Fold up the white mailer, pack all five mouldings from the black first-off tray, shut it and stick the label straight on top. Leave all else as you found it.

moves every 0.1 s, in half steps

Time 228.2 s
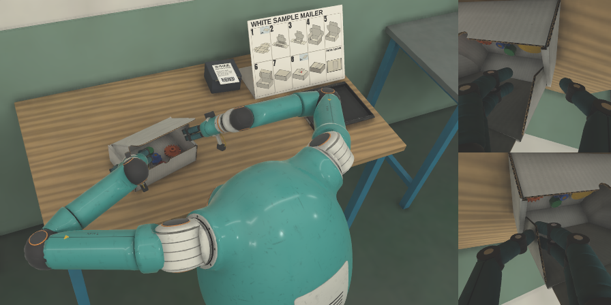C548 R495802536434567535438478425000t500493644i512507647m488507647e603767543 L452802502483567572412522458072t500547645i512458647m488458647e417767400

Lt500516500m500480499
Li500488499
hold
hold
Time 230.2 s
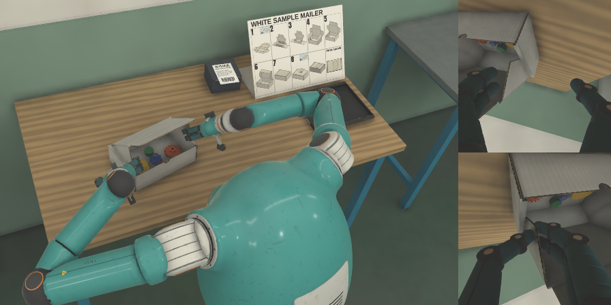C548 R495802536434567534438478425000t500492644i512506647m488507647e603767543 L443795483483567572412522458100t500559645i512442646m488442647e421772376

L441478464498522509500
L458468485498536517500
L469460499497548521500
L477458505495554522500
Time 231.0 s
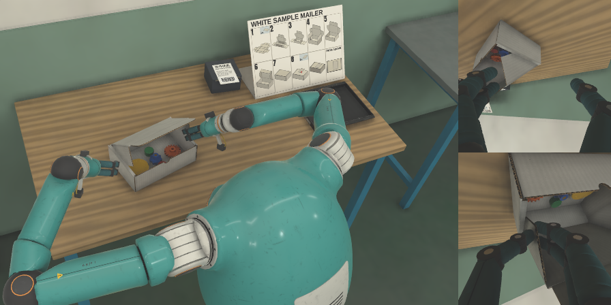C548 R495802536434567535438478425000t500492645i512506647m488506647e603767543 L431781481511571570403494522100t500559645i512442646m488442647e419750366

L515504542495556524500
L518506543495556524500
L520508545495556526500
L518508545495554526500
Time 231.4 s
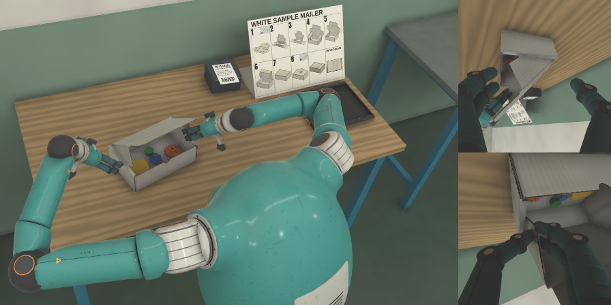C548 R495802536434567535438478425000t500492645i512506647m488506647e603767543 L435782490525577559423479560100t500559645i512442646m488442647e416757383

L518508545495554524500
L520506545495554524500
L520506545497554523500
L520508545497554523500
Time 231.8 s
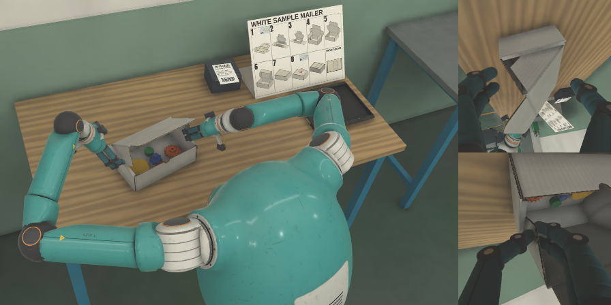C548 R495802536434567535438478425000t500492645i512506647m488506647e603767543 L439784500532584544458471586100t500559645i512442646m488442647e416758403

L520508545495554524500
L520506545495554526500
L521506547495556526500
L521518530496544519500
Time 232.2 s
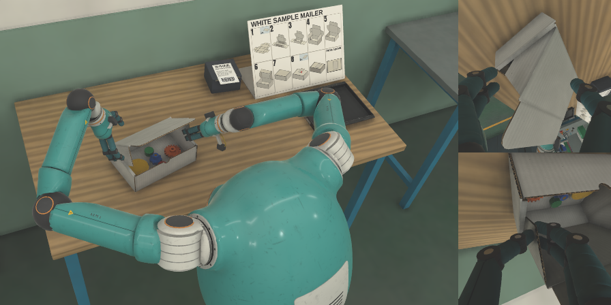C548 R495802536434567535438478425000t500492645i512506647m488506647e603767543 L444785509531591527503471596100t500559645i512442646m488442647e420755422

Ri500481489 L526538496498522509500
L525550472
L520544471
L514528480
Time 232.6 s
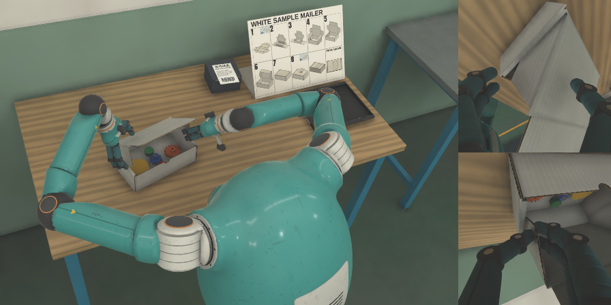C548 R495802536434567535438478425000t500492645i512506647m488506646e603767543 L449794506530593523513472595100t500559645i512442646m488442647e420759421

L507514492
hold
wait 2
Rt500510496i500489495m500490496
Rt500501500i500499500m500499500
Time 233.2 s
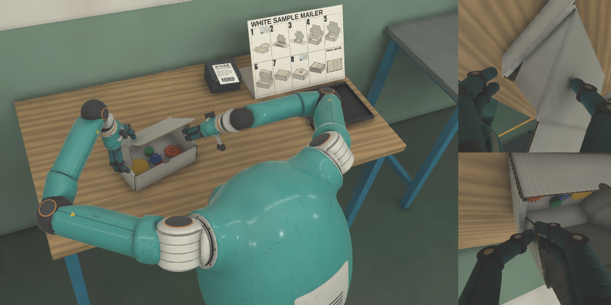C548 R496802536434567534438478425000t500492645i512507647m488507647e603767543 L450796505530593523513472595100t500559645i512442646m488442647e420760420

Rt500499500i500501500m500501500
Rt500497500i500502500m500502500
Rt500496499i500503499m500503499
Rt500493500i500509499m500508499
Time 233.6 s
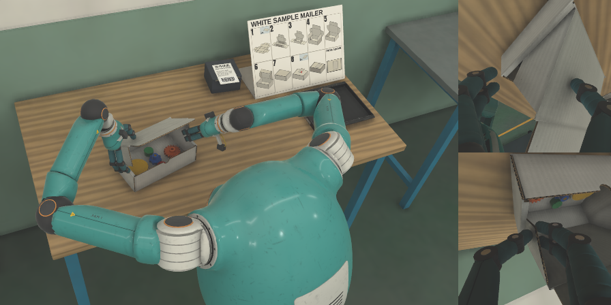C548 R496803536434567534438477425004t500488645i512509647m488510647e603767543 L450796505530593523513472595100t500559645i512442646m488442647e420760420

Rt500485500i500515499m500514499
Rt500489501m500512500
Ri500508500
hold
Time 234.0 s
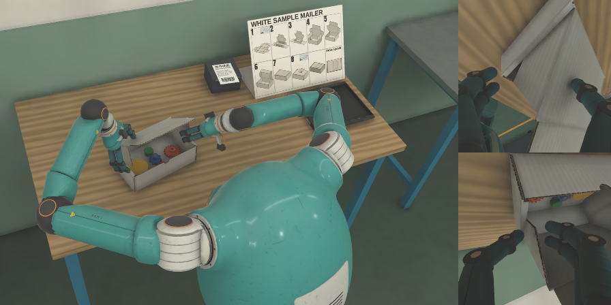C548 R495802536434567534438477425029t500476646i512523646m488522646e603767543 L450796505530593523513472595100t500560645i512442646m488442647e420760420

hold
Lt500499500
R500498500 L500502498
R502498498e502508498 L502504498
R507492492e505516495 L502504498t500499501
R517482484e510518492 L502504498
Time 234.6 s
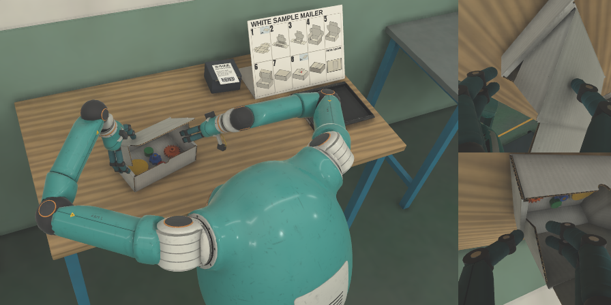C548 R496802535434567534438477425029t500476646i512523646m488523646e604768543 L450796505530593523513472595101t500560645i512442646m488442647e420761420

R526476480e516518490
R533474482e523514491
R542478497e542514485 Lt500497500
R558484522e572514474
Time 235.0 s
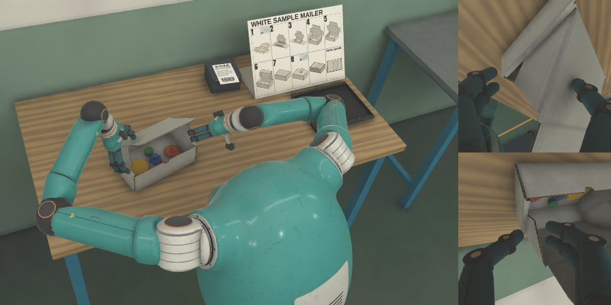C548 R503796532434567534438477425029t500476646i512523646m488523646e610772540 L450796505530592524513471595101t500561646i512442646m488442647e420761419

R568484538500498498500e585504469 L503506497
R567474536494496493500e580470480 L507514492
R554456521484492485500e549446497 L510518488t500497501
R536442494474486473500e500446516 L511522485
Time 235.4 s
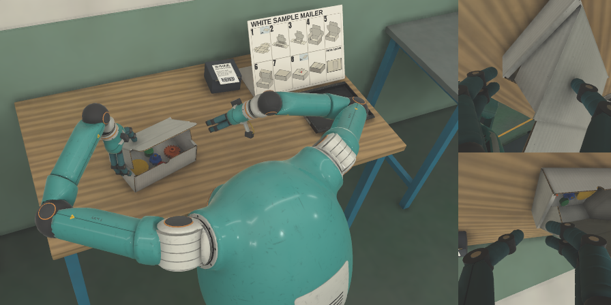C548 R518790539437573528439477424029t500476646i512523646m488523646e625766536 L451798503530592524513471595101t500560645i512442646m488442647e420762418

R516434470473478471500e463452529 L510526488
R493430459488474482500 L508526490
R474430455503474497500 L506522490
R459430454518472508500 L503516493
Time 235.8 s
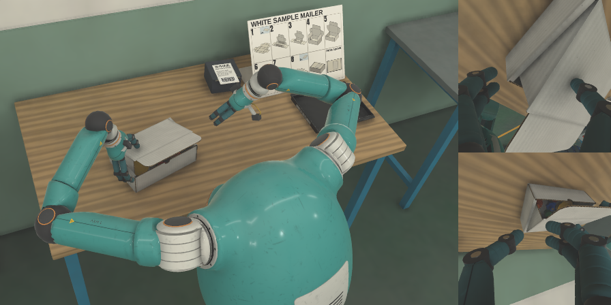C548 R517775530444582510450476417029t500476646i512523646m488523646e616758542 L453803501530592524513471595100t500559646i512442646m488442647e420764415

R451430454525470513500 L500506498t500497500
R449432454526470517500 L497494503
R449438456526470517500 L493482508
R452454459530468516500 L490472512
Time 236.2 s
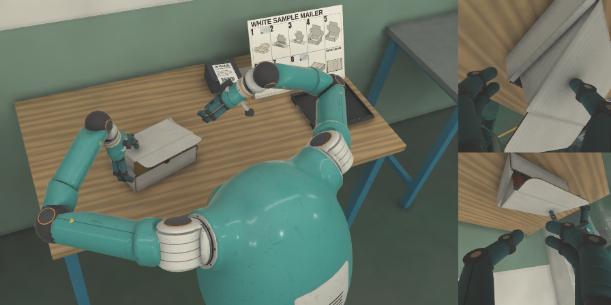C548 R506760520433573512472490404029t500476646i512523646m488523646e602754546 L452802502530592523513472595099t500558646i512442646m488442647e420764416

R453472463532464515500 L485468518500500502500
R456492467534460515500 L482466522
R457502471538458514500 L476470532t500501500
R457506471538458514500 L467480544
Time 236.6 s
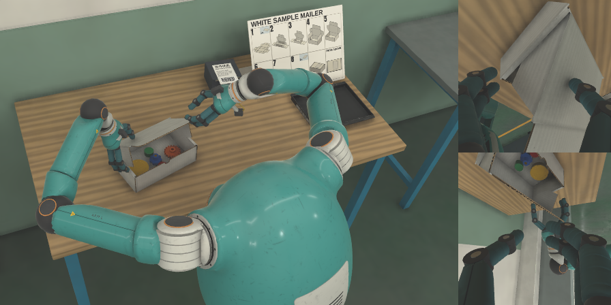C548 R496757513423563509501515401029t500476646i512523646m488523646e594755547 L448795507529593523513472595098t500557646i512442646m488442647e420759421

R459506472538460512500 L458504560t500502500
R459508474536462513500 L450540581
R459506474534462513500e485510499 L453564582
R459506474536460513500e486506501 L469562552
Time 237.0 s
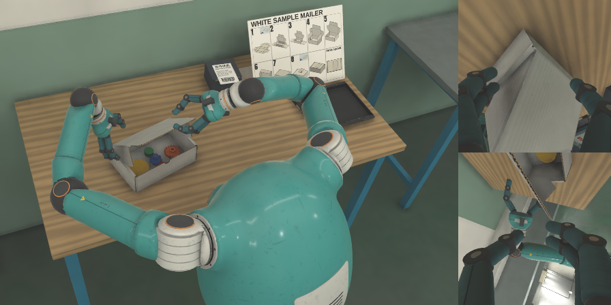C548 R486758506416554501526543414029t500476646i512523646m488523646e590759547 L438801522530593523513472595100t500559646i512442646m488442647e427759435

R459504472538458512500e482506500 L486546520
R456506469538458512500e479506498 L497522503
R461506474533464511500e481502498 L500508500
R479502486518480508500e490502500
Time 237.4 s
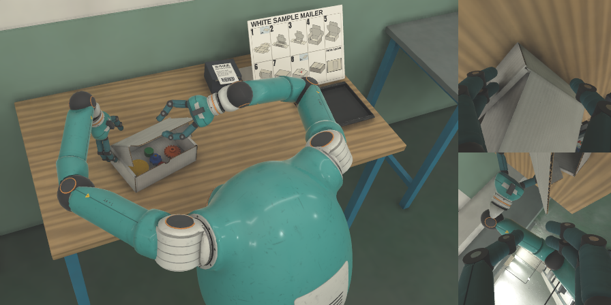C548 R477759500413548489544567440029t500476646i512523646m488523646e585759546 L437807525530593523513472595100t500559646i512442646m488442646e429761437

hold
hold
R502498502500500500500
hold
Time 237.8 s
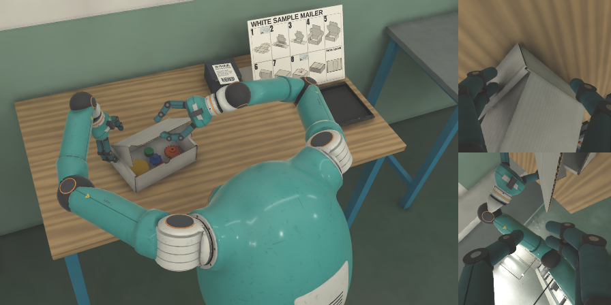C548 R477759500412547488545569443029t500476646i512523646m488523646e585759546 L437807525529593524513472595100t500559646i512442646m488442646e428762437

R500502500
R500508500500500500500t500505500i500495500m500496500 L502504500
R504530499505498505500 L505516495500498500500
R506544499510498508500t500501500i500499500m500500501 L508530492
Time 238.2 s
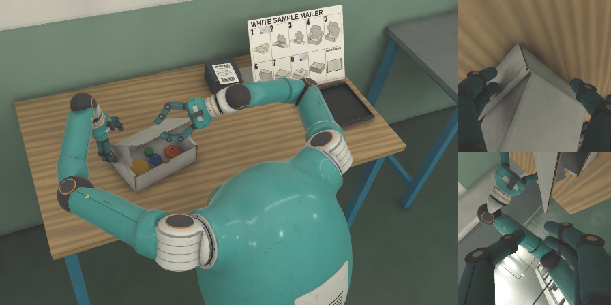C548 R477762500412546488544570444023t500480646i512520647m488520646e586762546 L437809524529593524513472595100t500559646i512442646m488442646e428762436

R501542504508500507500t500506498i500496499m500496499 L508534492
R492532512505500503500t500501500i500499500m500499500 L507528492
R484530520t500505499i500496499m500496499 L506522490
R480530523t500498501i500500501m500500501 L508512490
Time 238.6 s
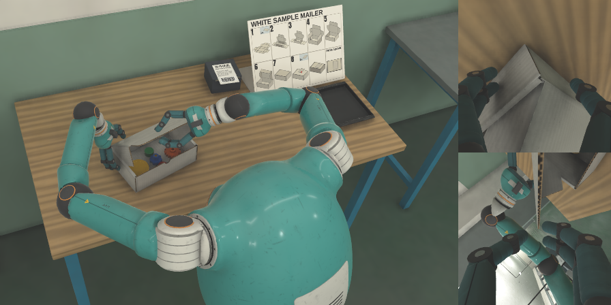C548 R475770502411544490542574447018t500483645i512518646m488518646e589768544 L439815523529593524513472595100t500559646i512442646m488442646e428766434

R482526522 L507504492
R487520517 L505502493
R492514512e504500499 L503500495
R495508505e502498502
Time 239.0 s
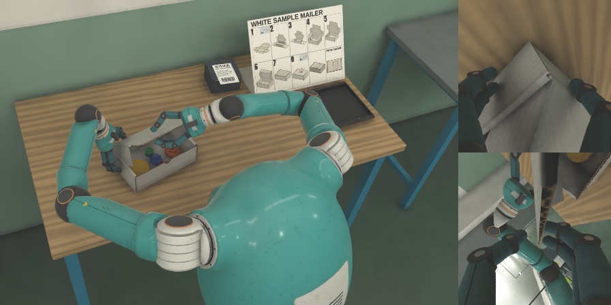C548 R472775506411544489542574447020t500481646i512518647m488519647e589770544 L440816521529593524512472595100t500559646i512442646m488442646e427767432

R497502503 L502500500
hold
R500498500
hold
Rt500505500i500494500m500494500
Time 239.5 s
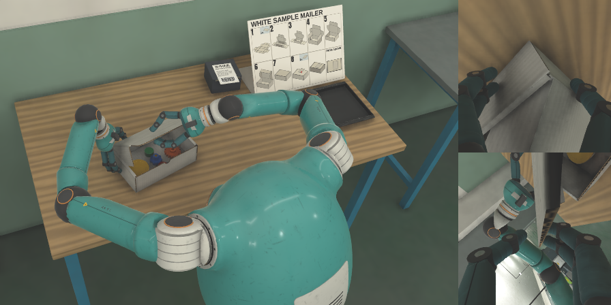C548 R472775506411544490542574447020t500481646i512518647m488519647e589770544 L440816521529593524513472595100t500559646i512442646m488442646e427767432

hold
Rt500505500i500494500m500494500
Rt500505500i500493499m500493499
Rt500505500i500494499m500494499
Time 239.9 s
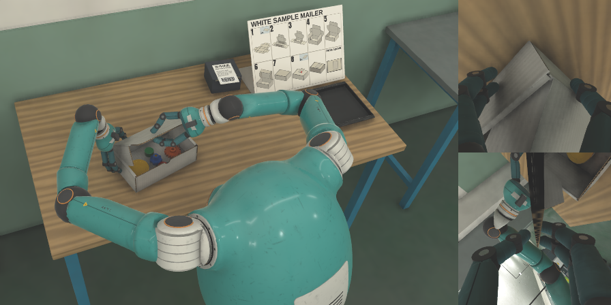C548 R472775506411544490542574447008t500487646i512512647m488512647e589770544 L440816521529593524513472595100t500559646i512442646m488442646e427767432

Rt500505500i500494500m500494500
Rt500505500i500495500m500495500
Rt500502500i500499500m500497500
Rt500511495i500492496m500493496
Rt500519489i500485492m500486492
Rt500524485i500481490m500482490
hold
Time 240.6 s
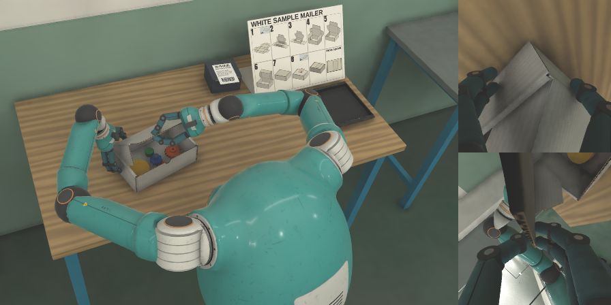C548 R472775506411544490542574447000t500492645i512506646m488506646e589770544 L440816521529593524513472595100t500559646i512442646m488442646e427767432

Rt500523486i500481490m500482491
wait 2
R503504497508500508500
R507510494516500515500
R507512492520500516500
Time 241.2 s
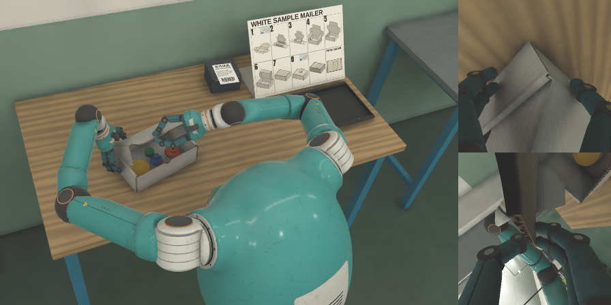C548 R473776505408538493537580453000t500492645i512506646m488506646e591773543 L440816521529593524513472595100t500559646i512442646m488442646e427767432

R507512492520500516500
R505514493520500516500
R505514493520500518500
R505514495522500518500e518562463
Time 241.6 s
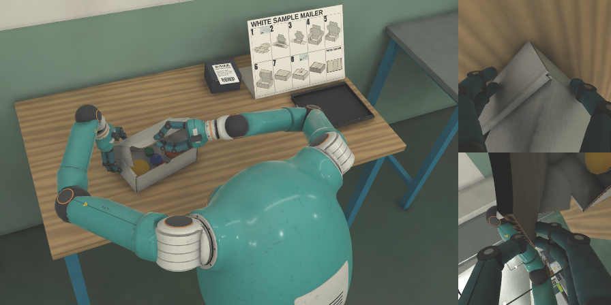C548 R474779504404528498527590467000t500492645i512507646m488505646e594782538 L440816521529593524513472595100t500559646i512442646m488442646e427767432

R503514497522500518500e517570455
R497508503523500520500e515564456
R492502508521500520500e510566451 L500500500
R490500512518500515500i500479489m500486492e504558452
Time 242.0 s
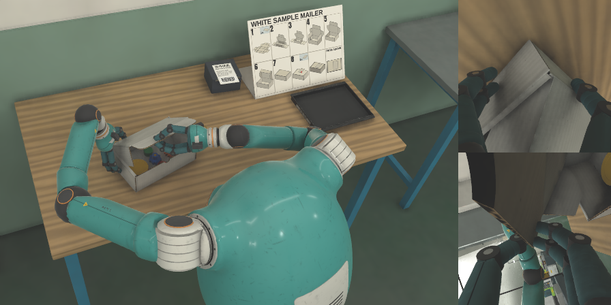C548 R474780504401515501515597481000t500491645i512508646m488504645e597796529 L440816521529593524512472595101t500560645i512442646m488442646e427767432

R488504513515502511500e500542461
R487504515e497524476
R487504517505500503500i500479490m500488494e495512487 Lt500497500
R486508520508500507500
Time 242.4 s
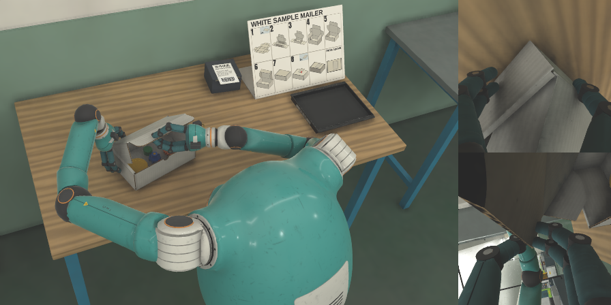C548 R472779506400510501509599487000t500491645i512507646m488503645e597802523 L439816521528593524511472595104t500562645i512442646m488442646e427767433

R486510520512502510500 Lt500495500
R489516517516502509500e502528471 Lt500494501
R492520512517502511500e505536458 Lt500493501
R494522510515502513500e507534459
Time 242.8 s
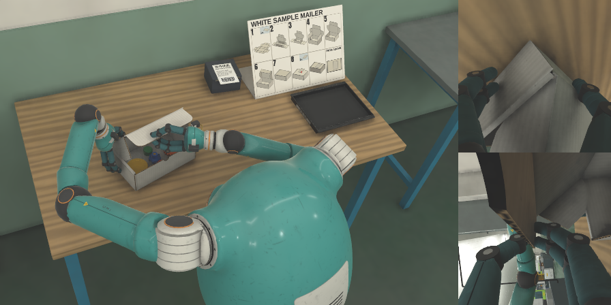C548 R471781508400500502500600499000t500491645i512505646m488505645e598808517 L440816521529593524511472595102t500561645i512442646m488442646e428767433

R496520509517502513500t500525486i500482491m500486493e507526466 Lt500493501
R496520509517502511500e506522470
R494518510517500511500e503516477 Lt500493501
R494518510515500513500
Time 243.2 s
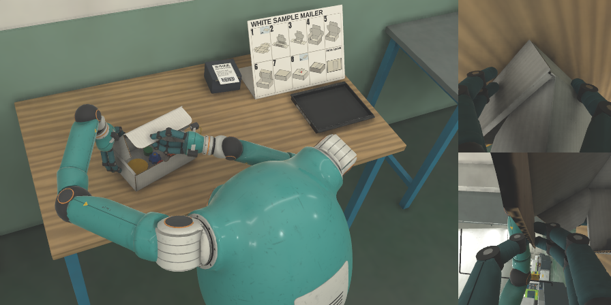C548 R470784509400490502491599512000t500491645i512505646m488505646e599812510 L440816521529593524511472595101t500560645i512442646m488442646e427767433

R494518510515502513500
R493520508515502513500 Lt500494501
R493520508515500513500
R494518510517500511500 Lt500494501
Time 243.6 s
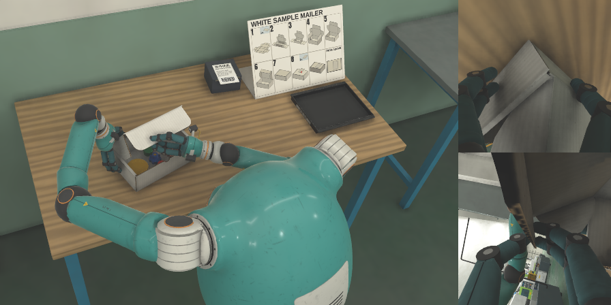C548 R469787509402480500480595524000t500491645i512505646m488506646e600814508 L440816521529593524512472595100t500559646i512442646m488442646e427767433

R492518510517502513500
R490522512520502516500i500484492m500483492
R491524514522500518500e487490517
R492516512515500511500e490488519
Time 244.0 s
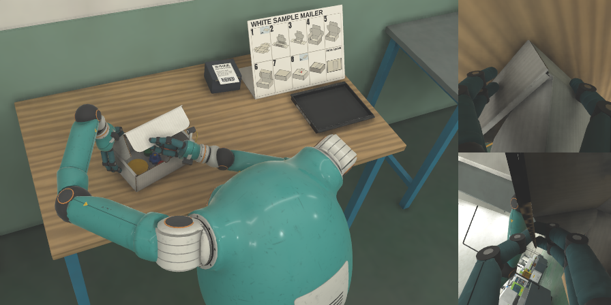C548 R468790511405468496469587539000t500491645i512504646m488506646e599814509 L440816521529593524512472595099t500558646i512442646m488442646e427767433

R495506507e495496507
R500496500490500492500e503502497 Lt500496500
R505488495478500484500
R507484492475500479500
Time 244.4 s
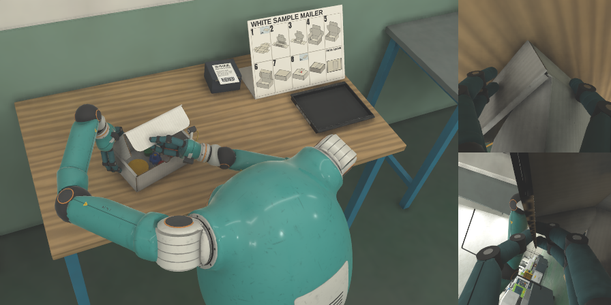C548 R469788510403474498475592531000t500492645i512505646m488507646e599814508 L440816521529593524512472595099t500558646i512442646m488442646e427767432

R506482490473500479500e502520465 Lt500497500
R508482490475500481500e494526452
R508484488478498482500 Lt500498500
R506484490478500482500
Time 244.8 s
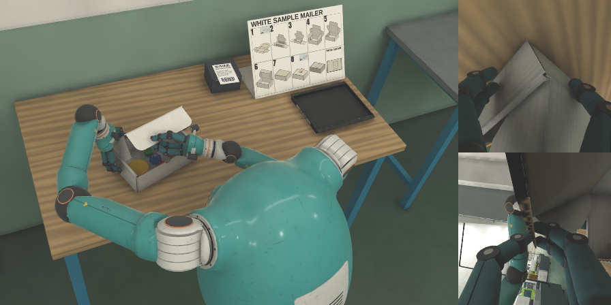C548 R471785508401489501489598514000t500492645i512505646m488506646e599818501 L440816521529593524512472595098t500557646i512442646m488441646e427767432

R506482490478500482500 Lt500499500
R507480492475500481500
R505480493473500479500 Lt500500501
R503486495482500485500i500482490m500482490 Lt500501500m500501500
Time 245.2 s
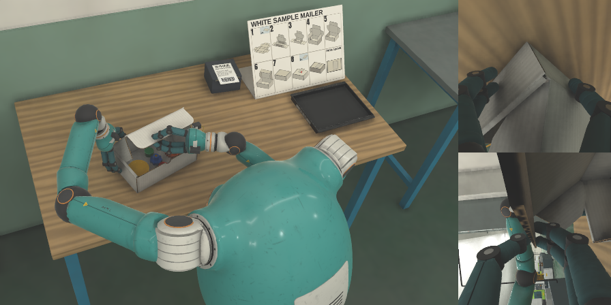C548 R472781507400503502503600496000t500492645i512505646m488506646e592821494 L440816521529593524513472595098t500557646i512442646m488441646e427767432

Lt500502500
hold
Lt500502500
Rt500518490i500487493m500486493
Rt500506497i500495498m500495498
Rt500499500i500501500m500501500
Rt500498500i500502500m500502500
